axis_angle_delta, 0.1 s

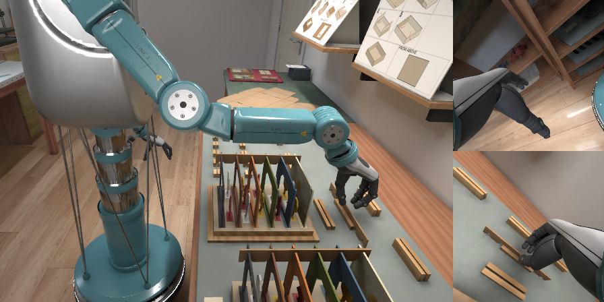R 587 -486 896, 0 0 -100, 98 -18 0, 15, tips 15 32 124, 21 62 126, 4 62 125. L 144 310 581, -1 0 -100, -100 0 1, 96, tips 15 12 123, 21 -106 124, 4 -106 125. Base. Camera 157 -939 1317, 22 84 -49, 97 -23 5

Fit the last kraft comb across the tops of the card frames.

right position: 0.0 0.0 -1.4; gripper: 1.5; thumb: 0.0 0.0 0.0; index: 0.0 0.0 0.0; middle: 0.0 -0.1 0.0
left position: 0.0 0.0 0.0
base: 0.0 0.0 0.0
